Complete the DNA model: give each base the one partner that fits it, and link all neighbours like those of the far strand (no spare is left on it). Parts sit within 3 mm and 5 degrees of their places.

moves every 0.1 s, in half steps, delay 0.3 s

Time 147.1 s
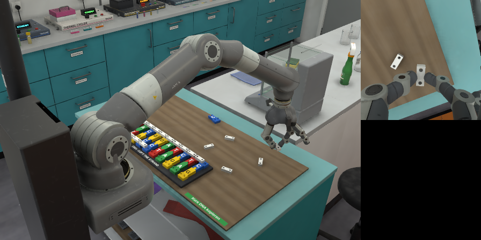C531 R587710549504600502596495528011t500481676i530610668m500516678r470610668e510591505

R363502509497486500500
R364500508499486502500
R363500509498486503500
R364500510498486503500
R364502510499486502500
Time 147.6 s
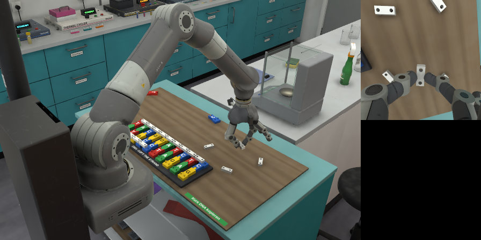C531 R553710552505600502592495539011t500481676i530610668m500516678r470610668e490572507

R363500509499488502500
R363500509499488502500
R363500512499486502500
R364502510499486502500
R367502510500488500500
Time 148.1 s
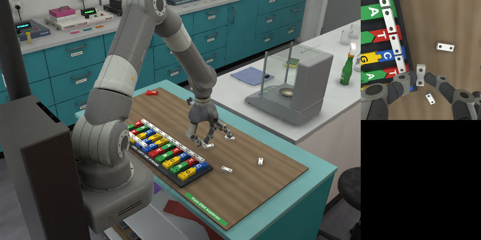C531 R511710555503600502585496552011t500481676i530610668m500516678r470610668e470563507

R371506508500488500500
R391510508499488502500
R417516507499490502500
R448520503
R473520502
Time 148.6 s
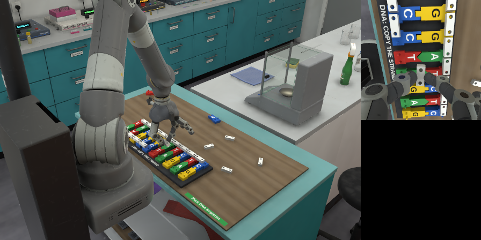C531 R476711557503600502578496562011t500481676i530610668m500516678r470610668e451560506

R492516501t500503498m500496499
R500510500
R501504498
R500502500
hold
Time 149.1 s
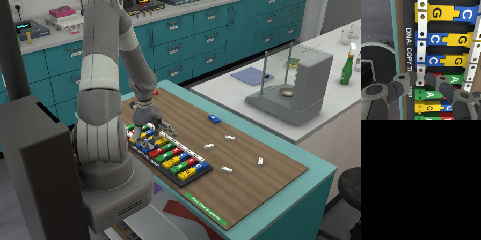C531 R468716558503600502577497564011t500481676i530610668m500516678r470610668e447563509

R500500500500498500500
hold
hold
R501498498504498498500
R501498498506496495500
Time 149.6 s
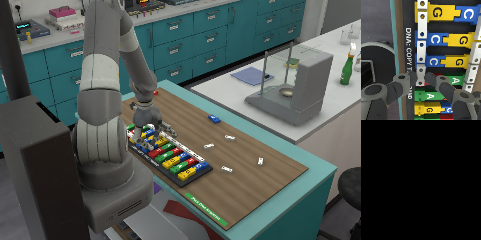C531 R468716558503600502577497564011t500481675i530610668m500516678r470610668e448563509

R501500498506496495500
R500504500502498497500
R500508500
R500510500
R501510498
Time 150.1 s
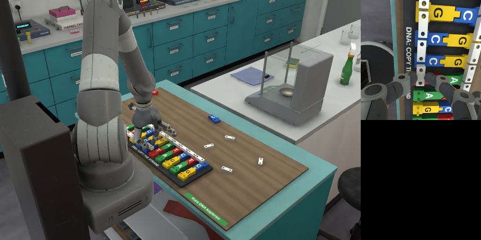C531 R468717558506600506575492566011t500481675i530610668m500516678r470610668e446562508

R501510498
R500510500
R500506500
R500502500
hold
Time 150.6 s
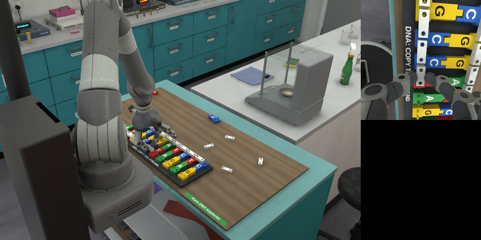C531 R469720558506600505575492566011t500481675i530610668m500516678r470610668e447564510

hold
R500500500t500501500m500497499
Rt500501500m500499500
Rt500499500m500501500
Rt500498500m500502500
hold
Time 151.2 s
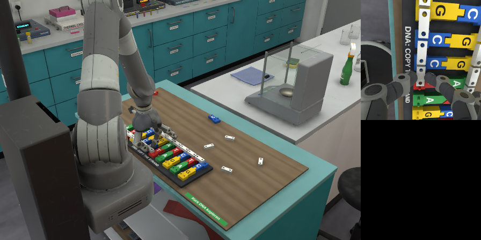C531 R469720558506600505575492566012t500481676i530610668m500517679r470610668e447564510

hold
R500498500i500503498m500502500r500503498
R500494500t500499500i500508494r500508494
R500488500t500498500i500511492m500502500r500511492
R501480498i500510492r500510492
R506474499i500507494r500507494
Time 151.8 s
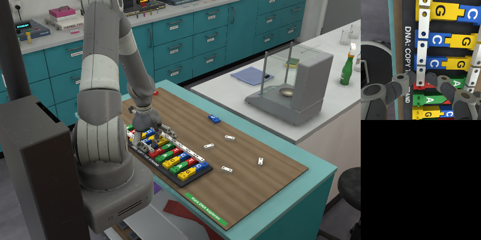C531 R468719558506600505575492566017t500479676i530615665m500520679r470615665e447564510

R515468504500498500500
R533468512500494500500i500503498r500503498
R560474520499492502500
R584484531499488502500e551510509
R607494538499484502500e562522517
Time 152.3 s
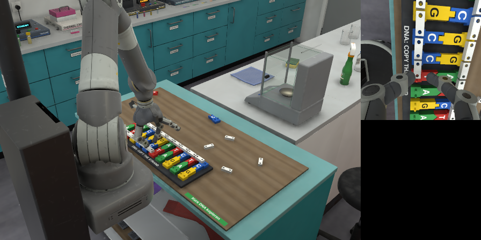C531 R472712559506600506573492568020t500477676i530624657m500520679r470624657e448560506

R617500541499482502500e574530521
R620500540499482502500e578534519
R620500540499484502500e577538518
R619500542500484500500e575544517
R619500542500482500500
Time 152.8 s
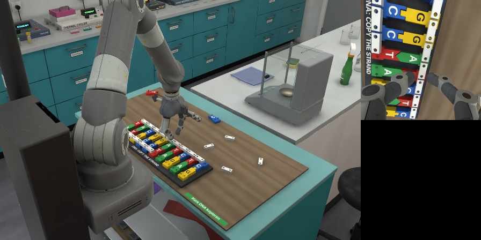C531 R501710569503600505562494578020t500477676i530625657m500520679r470625657e466566510

R620500543500482500500
R621500542500484500500
R615506540500484500500
R605512537500484500500
R586522532501488498500
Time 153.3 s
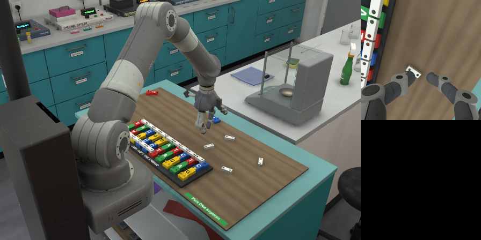C531 R534710581502600503549496587020t500477676i530625657m500520679r470625657e487581514

R560528523501492498500
R532532514
R512530507503498500500
R503522502
R502512501501500498500
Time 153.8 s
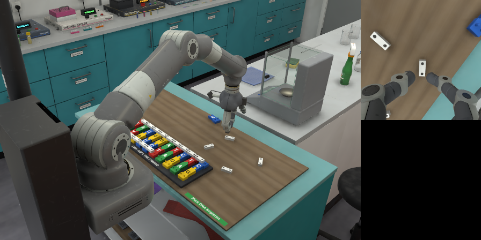C531 R555717588501600502540498592020t500477676i530625657m500520679r470625657e500602517

hold
hold
hold
R498508499
R498516499
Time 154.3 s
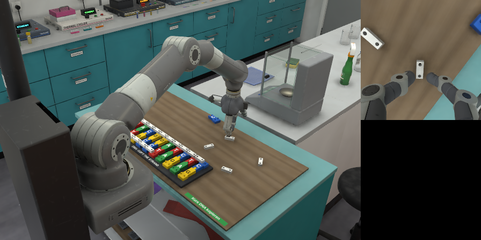C531 R555720588501600503539497592020t500477676i530625657m500520679r470625657e501604517

R498524499
R500526500
R500522500
R500514500t500504500m500495499
R500508500m500494499
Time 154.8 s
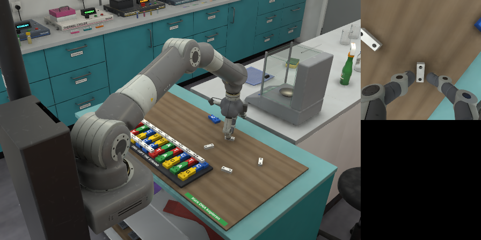C531 R555725588501600503539497592020t500477676i530625657m500520679r470625657e502607518

Rt500504500
Rt500505500m500495500
Rt500501499m500497499
Rt500502499i500497503m500496498r500497503
Rt500504499i500495505m500494498r500495504
Ri500494505r500494505
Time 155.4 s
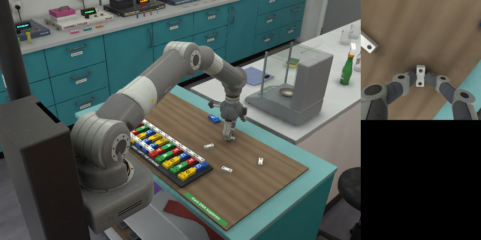C531 R555727588501600503539497592012t500481676i530625657m500516679r470625657e502608518

R500496500i500495504r500495504
R500488500r500494505
R500472500
R498458499
R490446493i500503498r500499500
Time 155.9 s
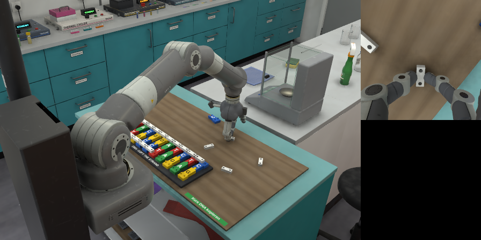C531 R555726588501600503539497592011t500481676i530615665m500516678r470618662e502608518

R478442489500504500500
R456450479500508500500
R431464468500512500500r500497502
R411480455499516502500
R396494449497518500500
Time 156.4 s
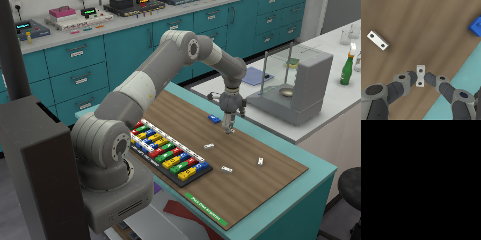C531 R550712586502600504542496591011t500481676i530616664m500516678r470614665e497593515

R393500446497518500500e430434490
R391500448499520502500e430442487
R391500445499520502500
R391500445497520500500
R390500447497518500500
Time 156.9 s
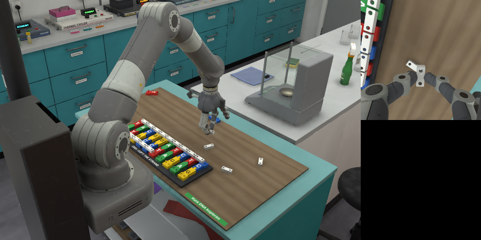C531 R525710574502600503555496583011t500481676i530617664m500516678r470611668e480572511

R390502447499518502500
R394502448499520502500
R400504450499518502500
R414512458499514502500
R434518468497512500500
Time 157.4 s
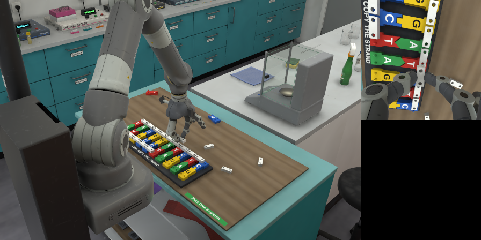C531 R492710557503600503572496570011t500481676i530617664m500516678r470611668e462560505

R460518480
R482518491499502502500
R495516496
R500512500
R500506500500500500500
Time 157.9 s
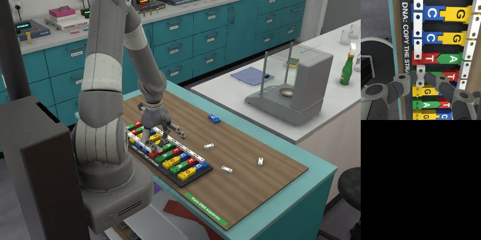C531 R476714549503600502578497563011t500481676i530617664m500516678r470611668e453559505

hold
hold
hold
R500502500500498500500
R497504500500496500500
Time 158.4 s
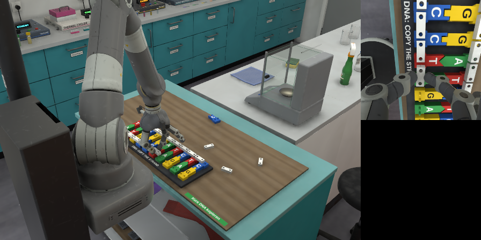C531 R476716549503600502578497563011t500481676i530617664m500516678r470611668e454560506

R500508500
R500510500
R500510500
R500510500
R500508500
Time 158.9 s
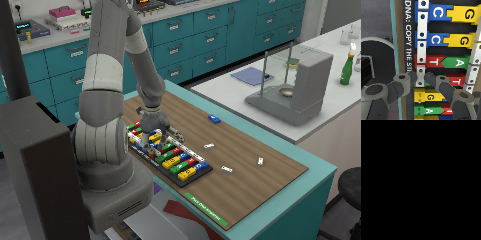C531 R476718549502600502577497564011t500481676i530617664m500516678r470611668e454561507

R501506498
R501504498
hold
hold
Rt500502499m500496499
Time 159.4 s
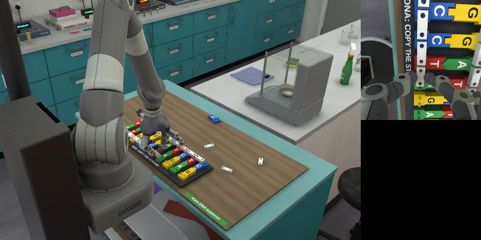C531 R476720549503600502577497564012t500481676i530617664m500517679r470611668e455562508

Rt500501500m500499500
Rt500499500m500501500
Rt500498500m500502500
R500500500t500497500m500503500
hold
Rt500499500i500501499r500502499
Ri500504496r500508495
Rt500499499i500506495m500501499r500510492
R500496500i500506495r500509492
R500490500t500499500i500504496r500507494
R500482500t500499500i500502498m500501500
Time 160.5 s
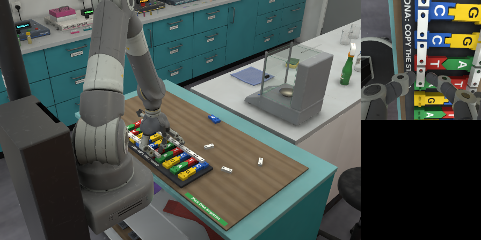C531 R476720549503600502577497564017t500478676i530620661m500519679r470617664e455562508

R500476500500498500500i500502498r500503498
R509470504500494500500i500503497
R521468508500486500500i500505496
R547474518500470500500
R571480529500454500500i500504496
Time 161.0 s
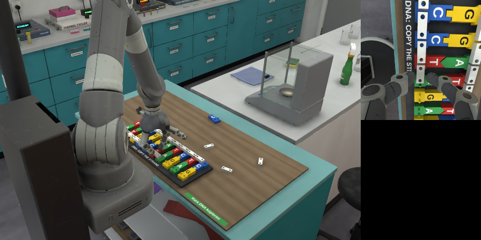C531 R477714550503600502575497566019t500477676i530621660m500520678r470625657e454559505

R591490536500442500500i500501499
R601498542500432500500
R609500545500428500500
R610500543500428500500
R607504544500428500500e584542505
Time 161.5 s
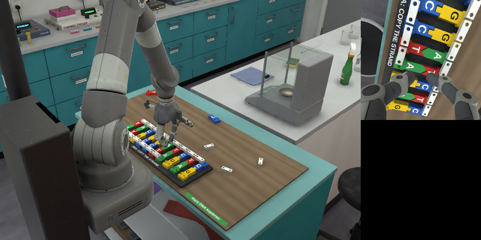C531 R494710557502600503544497590020t500477676i530625657m500520678r470625657e471561504

R603508543502432501500e578550506
R586518535502442501500
R568528526501456498500
R540532517501474498500
R516532509503488500500
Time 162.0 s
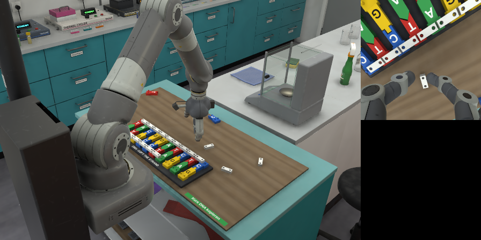C531 R523711569499600503478497598020t500477676i530625657m500520678r470625657e493573506

R503526502
R501516498501498498500
R500506500
R500502500
hold
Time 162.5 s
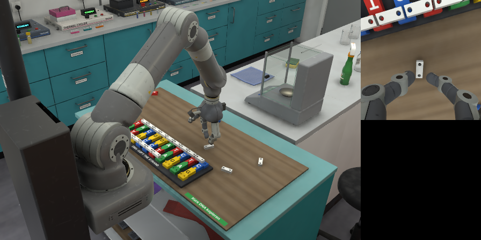C531 R531719572498600503461496592020t500477676i530625657m500520678r470625657e499581508

R500500500
R500502500
R500508500
R501516498
R501522498
R500526500
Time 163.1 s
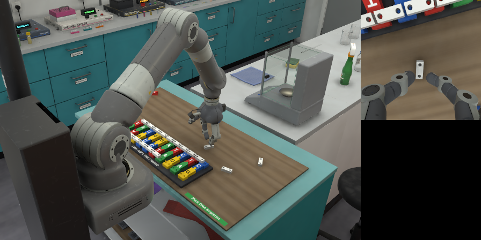C531 R531720572499600503460497592020t500477676i530625657m500520678r470625657e499582508

R500522500
R498516499t500504500m500496500
R500508500t500505500
Rm500495500
R500500500t500505500m500495500
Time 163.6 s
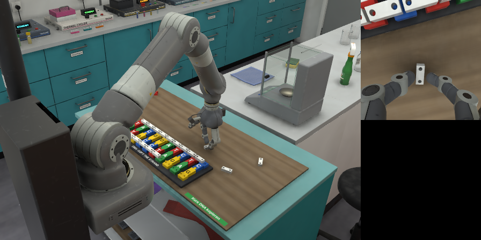C531 R531727572499600503460497592019t500478676i530625657m500520678r470625657e500586510

Rt500501499m500498499
Rt500502499i500496504m500496498r500497502
Ri500493506r500495504
Rt500504499i500493506m500494498r500495504
R500494500m500495499r500492506
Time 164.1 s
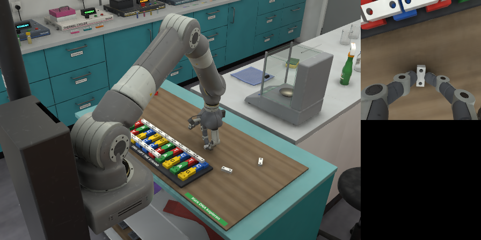C531 R531727572499600503460497592012t500481676i530624657m500517678r470624658e500586510

R500488500i500496503r500492506
R500472500r500492505
R498458499i500497502r500495503
R492446494500506500500i500497502
R482442487500514500500i500496502
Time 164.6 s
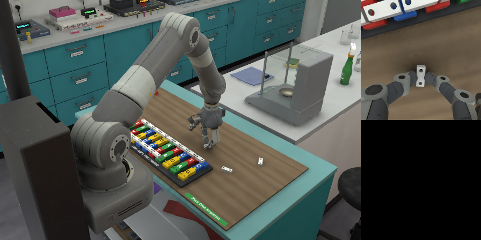C531 R531723572499600503460496592011t500482676i530616665m500516678r470612667e500584509

R462450474499530502500
R439464461499546502500i500497502r500500501
R423482449500558500500
R410494440498568499500
R405500436497572500500
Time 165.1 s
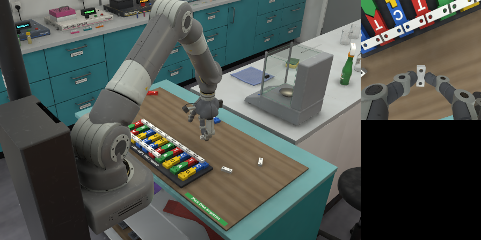C531 R522711567499600504482496598011t500482676i530611667m500516678r470611667e491570504

R406500439499572502500
R407502440500572500500
R412506441498568499500
R425512451497556500500
R443516462499544502500
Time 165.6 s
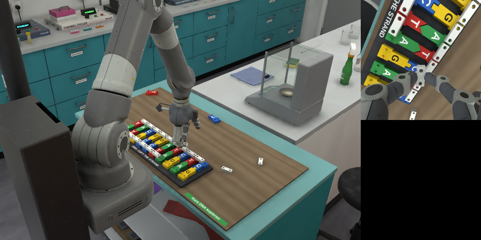C531 R497710550502600504548496588011t500482676i530610668m500516678r470611668e470557501

R468520476499528502500
R484520488499512502500
R492516497
R497510500
hold
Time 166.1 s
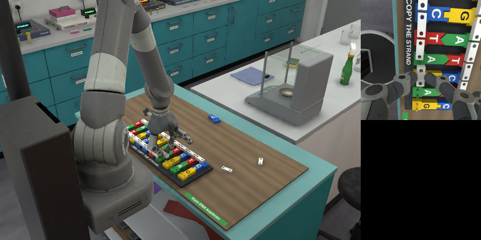C531 R484715540503600502576497565011t500482676i530610668m500516678r470611668e460557502

R500502500
hold
hold
R503502500501500498500
R503506500502500497500
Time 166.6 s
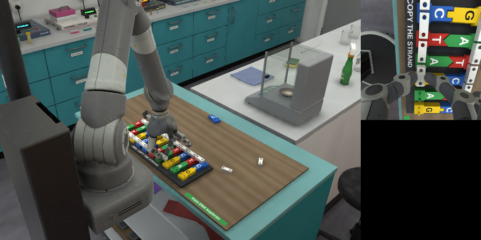C531 R483716541503600502576497565011t500482676i530610668m500516678r470611668e460557503

R500508500502500497500
R497510500
R500510500
R500510500
R500508500
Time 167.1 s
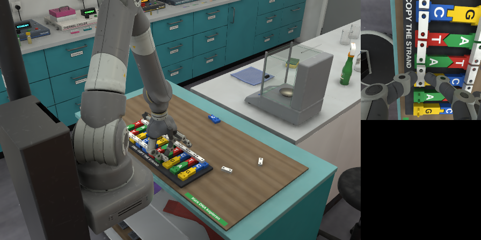C531 R483718541504600503576495565011t500482676i530610668m500516678r470611668e460558504

R500506500
hold
hold
hold
Rt500502500m500497499
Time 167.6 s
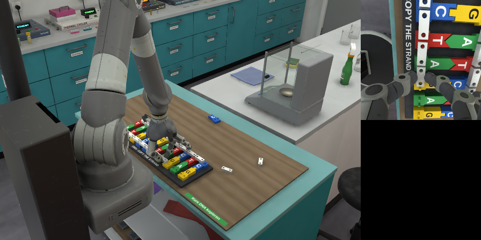C531 R483720541504600503576495565011t500482676i530610668m500516678r470611668e461560505

Rt500499500m500499500
Rt500498500m500502500
Rt500498500m500503500
Rm500502500
hold
Rt500498500i500507495m500501500r500507495
R500496500i500511492r500510492
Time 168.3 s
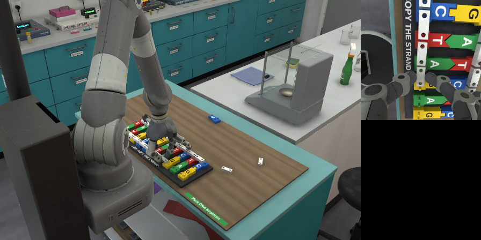C531 R483720541504600503576495565016t500479676i530610668m500519678r470611668e461560505

R500488500i500512491m500502500r500511491
R501478498i500508493r500508493
R506472499i500505496
R517466500500504500500r500503498
R539468502500512500500
R570476503500520500500r500501499
